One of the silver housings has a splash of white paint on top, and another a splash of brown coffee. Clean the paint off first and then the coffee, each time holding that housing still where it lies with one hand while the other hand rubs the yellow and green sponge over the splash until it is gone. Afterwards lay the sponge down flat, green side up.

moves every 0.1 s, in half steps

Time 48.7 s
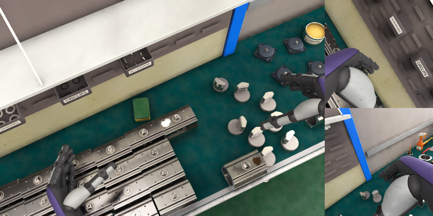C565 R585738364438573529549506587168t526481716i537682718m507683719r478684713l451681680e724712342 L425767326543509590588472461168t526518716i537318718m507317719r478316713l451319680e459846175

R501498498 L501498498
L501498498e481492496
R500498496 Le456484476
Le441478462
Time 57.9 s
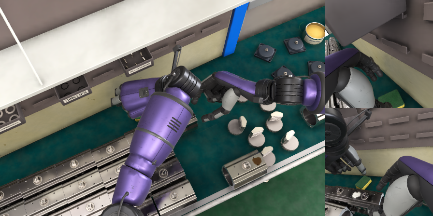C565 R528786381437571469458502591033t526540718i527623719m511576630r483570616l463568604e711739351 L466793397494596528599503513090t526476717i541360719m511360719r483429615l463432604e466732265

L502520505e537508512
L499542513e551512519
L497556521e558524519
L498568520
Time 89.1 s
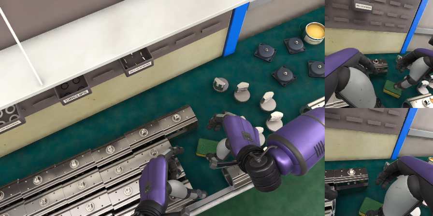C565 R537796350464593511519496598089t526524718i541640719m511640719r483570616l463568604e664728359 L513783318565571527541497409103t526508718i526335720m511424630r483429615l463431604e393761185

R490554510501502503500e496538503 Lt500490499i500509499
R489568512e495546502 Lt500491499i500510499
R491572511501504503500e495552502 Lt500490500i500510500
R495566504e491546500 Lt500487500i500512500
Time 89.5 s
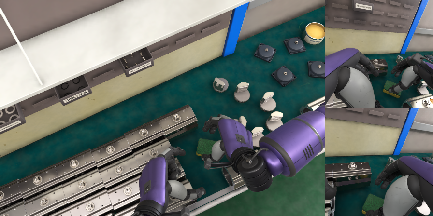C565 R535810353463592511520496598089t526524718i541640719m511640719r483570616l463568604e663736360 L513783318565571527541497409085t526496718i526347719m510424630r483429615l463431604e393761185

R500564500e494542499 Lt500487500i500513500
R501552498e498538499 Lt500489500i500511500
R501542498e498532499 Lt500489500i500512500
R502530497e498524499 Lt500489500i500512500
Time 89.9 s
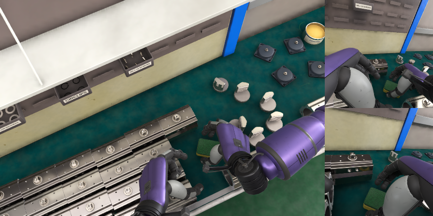C565 R534821353463592512521496598089t526524718i541639719m511640719r483570616l463568604e662742360 L513783318565571527541497409061t526481718i526363719m511424630r483429615l463431604e393761185

R502522497 Lt500490500i500512500
R502512497 Lt500490500i500512500
Lt500490500i500505500
R499498497 Lt500490500i500505500
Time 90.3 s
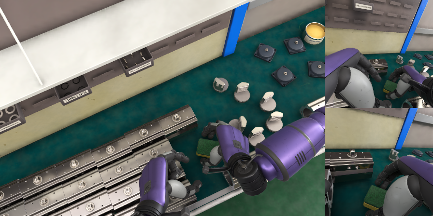C565 R535824353463592512521496598089t526524718i541639719m511640719r483570616l463568604e662744359 L513783318565571527541497409043t526468718i527374720m511424630r483429615l463431604e393761185

Lt500490500
Lt500499500i500505500m500500499l501500499
Rt500504500i500496500m500496500 Lt500498500i499502500m500499500l501500500
Rt500512500i500488500m500488500 Lt500495499i500504499
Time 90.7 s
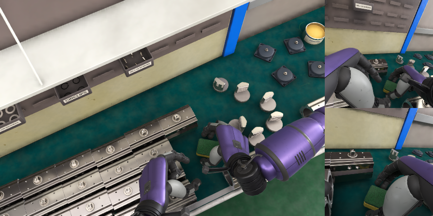C565 R534824353463592512521496598086t526526718i541637719m511638719r483570616l463568604e662744359 L513783318565571527541497409036t526463718i527377720m511424629r483429615l463432604e393761185

Rt500512500i500488500m500488500 Lt500496500i499500500
Rt500511500i500488500m500488500
Rt500510500i500488500m500488500
Rt500510500i500488500m500488500
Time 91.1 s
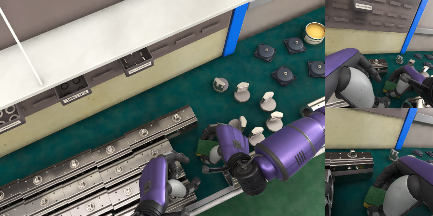C565 R534824353463592512521496598058t526538718i541622720m511623720r483570616l463568604e662744359 L513783318565571527541497409033t526460718i526376720m511424630r483429615l463432604e393761185

Rt500511500i500494500m500494500
Rt500499499i500493499m500498499
Rt500508498m500495498r500500498l501500499
Rt501514497i499491498m500491497r500500495l501501495
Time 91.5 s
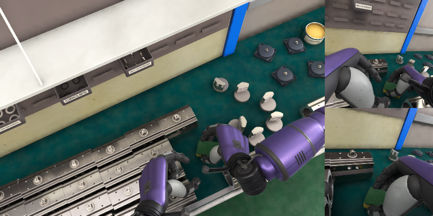C565 R534824353463592512521496598052t526540718i542617720m511620719r483570615l463569604e662744359 L513783318565571527541497409033t526460718i526376720m511424630r483429615l463432604e393761185

Rt502521496i499491498m500489497
Rr499500495l501501496
Rr499500495l501501496
Rt500512498i499494499m500493499r500501495l501501496
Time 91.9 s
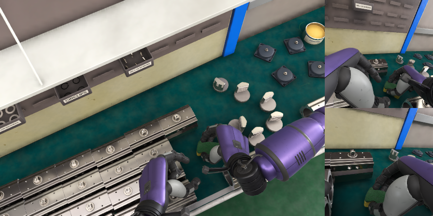C565 R534824353463592512521496598038t527549716i541613719m511615718r483570609l463570598e662744359 L513783318565571527541497409033t526460718i526376720m511424630r483429615l463432604e393761185

Ri499494499r500501495l501501496
Rt500511498i499494499r500501495l500501496
Rt500512498i499493499m499493498r499501495l500501496
Rt500511498r499501495l500501496
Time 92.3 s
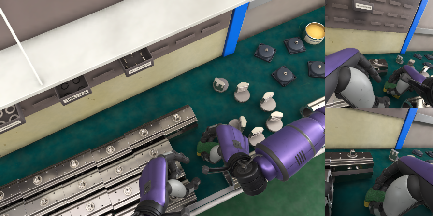C565 R534823353463592512521496598034t527551717i541611719m511613719r483571602l462572592e662744359 L513783318565571527541497409033t526460718i526376720m511424630r483429615l463432604e393761185

Rt500510498i500494499l500501496 Li501500500
Rt500507499i500496499m500495499r500502497l500501497
Rt500504499i500497499m500496499l500501498
Rt500503500i500498500r500503499 Li499501500
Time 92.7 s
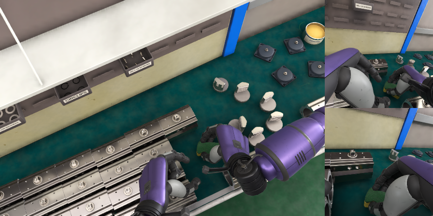C565 R534823353463592512521496598036t527549717i541610719m511613719r483573599l461573589e662744359 L513783318565571527541497409034t526460718i527376720m511424630r483429615l463432604e393761185

Rt500503500m500497500r499502501l501499502
Rt500504500i500498500r499500504l501498504
Rt500505499r500499506l502498505
Rr500498506l501498505
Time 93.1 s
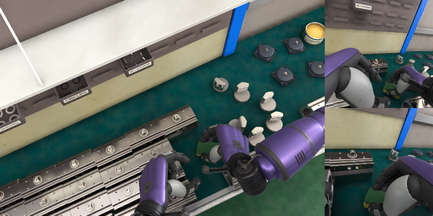C565 R535823353463592512521496598041t526545719i542612720m511614720r482573604l462571593e662744359 L513783318565571527541497409034t526460718i527376720m511424630r483429615l463432604e393761185

R501498498r500499505l501499505
R501488498500498500500t500506499r500499505l501499505
R501474498500496500500r500499504l501499504
R501452498500494500500t500506499r500499503l501499503e509474500
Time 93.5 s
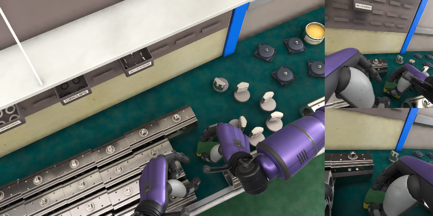C565 R535820353463592511519496598042t526544719i542612720m511614720r483572610l462569599e663743360 L513783318565571527541497409034t526460718i527376720m511424630r483429615l463432604e393761185

R501434498500492500500t500506499r500499503e513464501
R501422498500492500500l501500502e518462501
R501422498500492500500e522466501
R500424500500490500500t500506499r500500501e523466499
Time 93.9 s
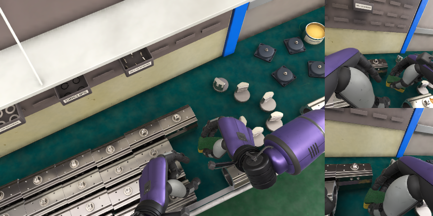C565 R534805353462592509513496599042t526544719i542612720m511614720r483571612l463569601e667734360 L513782318565571527541497409034t526460718i527376720m511424630r483429615l463432604e393761185

R505426498500490500500e524466498
R519430495500484500500r500500501e550472496
R538436489499476502500l500500501e581482490
R561454486499470502500e619492484
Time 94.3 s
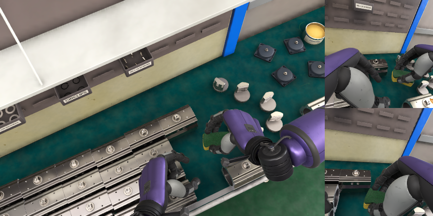C565 R540791352462592504499496600042t526544719i542612720m511614720r483571613l463569602e678726359 L513783318566571527541497409034t526460718i527376720m511424630r483429615l463432604e393761185

R577476481499466502500 L506498497
R582484480500466504500 L516496500
R586492477499466502500 L533504498
R584490481499466502500 L563506503
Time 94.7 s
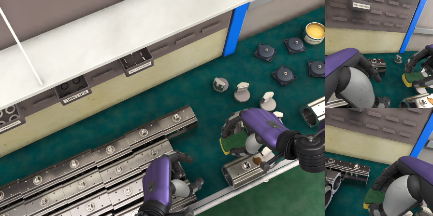C565 R556788347462592495474495596042t526544719i542612720m511614720r483571613l462569602e708727352 L517783319566570527541497409034t526460718i527376720m511424630r483429615l463432604e394762187

R582490480497464501500 L588506503
R584490481497464501500 L608508503e550526599
R585490479497466501500 L616508505e558524606
R584490481497466501500 L617512504502498501500e566526603
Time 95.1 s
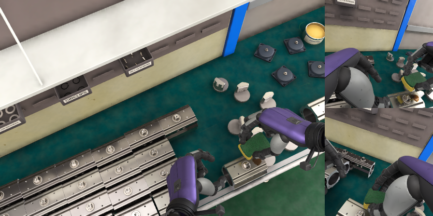C565 R574786342465592484449495586042t526544719i542612720m511614720r483571613l462569602e737730336 L539785320565570527541497409034t526460718i527376720m511424630r483429615l463432604e404766206

R582488480496468503500 L610516504e567528590
R575488480496470503500 L583538503
R567490483499474502500 L553558504
R547494490497480501500 L524562502
